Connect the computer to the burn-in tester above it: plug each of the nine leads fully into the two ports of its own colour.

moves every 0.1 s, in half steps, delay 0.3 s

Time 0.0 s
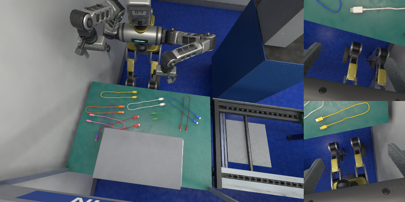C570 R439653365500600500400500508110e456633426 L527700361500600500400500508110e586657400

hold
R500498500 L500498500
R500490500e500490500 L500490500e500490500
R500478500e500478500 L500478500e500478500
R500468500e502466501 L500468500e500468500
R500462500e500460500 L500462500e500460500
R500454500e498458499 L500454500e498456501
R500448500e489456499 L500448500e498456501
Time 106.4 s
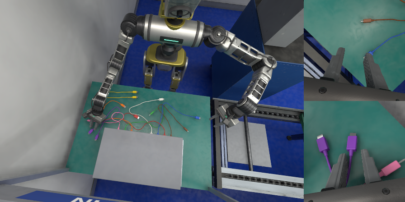C570 R412740289467572439412500548025e447706392 L596697292470594484455500589034e653651360

R513460526504508499500
R515448525509518496504
R502462501511522493500
R485488473510524491500
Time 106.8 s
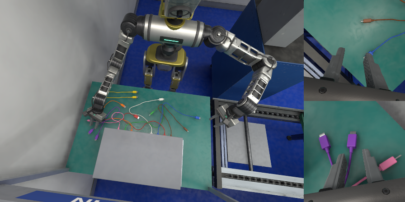C570 R414735292466572440413500550029e447707395 L596697292470594484455500589034e653651360

R481510466509518494500
R485518475
R491514490502504499500
R497506497500502500500
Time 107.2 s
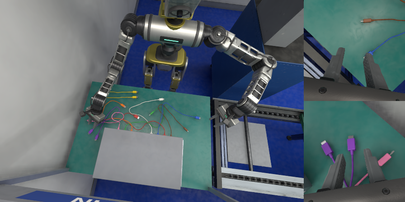C570 R412731289461578452422500563033e449705384 L596697292470594485455500589034e653651360

hold
hold
R499502496505502495500
R500504492510504491500
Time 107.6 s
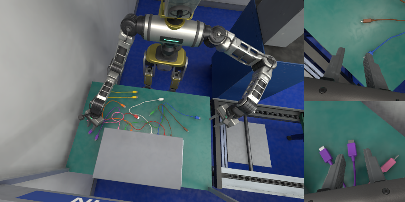C570 R411733288461579453423500564033e449704382 L596697292470594484455500589034e653651360

R496512485512504489500
R494524483512504491500
R490528484509504494500
R490528486
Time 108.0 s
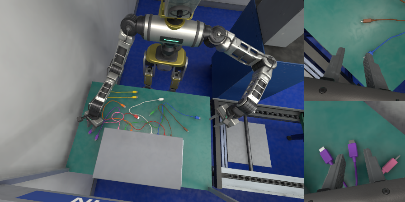C570 R411734286464583458425500566033e449702377 L596697292470594484455500589034e653651360

R494516491
hold
R500500500
R500500500500500500467
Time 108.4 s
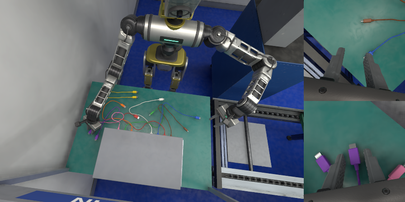C570 R409740283466586462426500567033e449699372 L596697292470594484455500589034e653651360

hold
R500500500
hold
hold
hold
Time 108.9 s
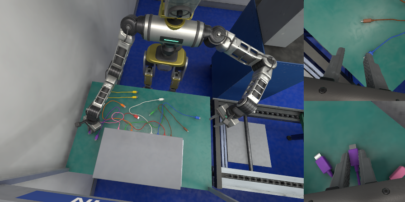C570 R409740283466586462426500567016e449699372 L596697292470594484455500589034e653651360

R503476503
R510450508498498501500
R525428516498492501500
R539420525499486502500
R557420531499484502500
R573428533499482502500
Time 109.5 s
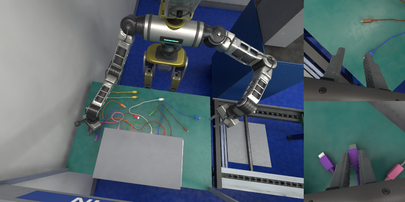C570 R410733284466586461425500566016e449700374 L596697292470594484455500589034e653651360

R587442531498482501500
R594454529498482501500
R604468525499482502500
R607480522497482503500
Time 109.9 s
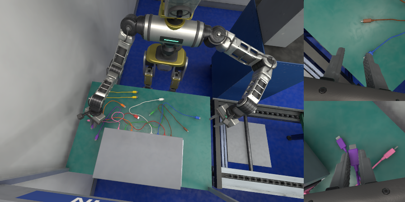C570 R424716291470584455417500556016e450703379 L596697292470594485455500589034e653651360

R610494517496480501500
R611502513498480501500
R611510506498482501500
R610518501496482501500
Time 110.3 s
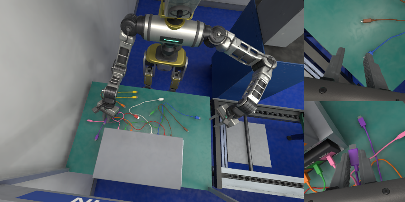C570 R446710296474582449411500545016e457707383 L596697292470594485455500589034e653651360

R608526495496482501500
R605532489496482499500e532508504
R601540482496482499500e529504501
R594548474496482501500
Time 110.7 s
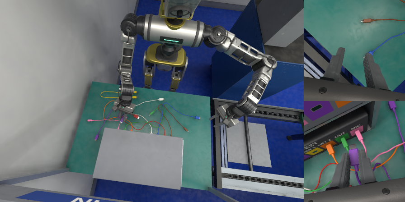C570 R470712297481581444405499532016e466710384 L596697292470594484455500589034e653651360

R584552464498482501500
R568554460498484499500
R542548464498488499500
R520536472
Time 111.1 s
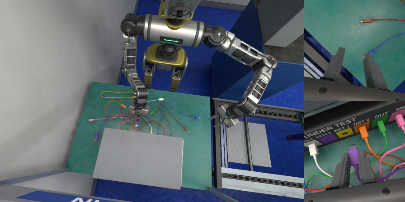C570 R491722292488580441402499519016e473710383 L596697292470594484455500589034e653651360

R504518483
hold
hold
hold
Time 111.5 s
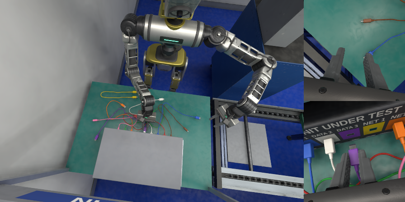C570 R499731285492579439401500512016e475710381 L596697292470594484455500589034e653651360

R500500500500498500500
hold
hold
R496500493498500501500
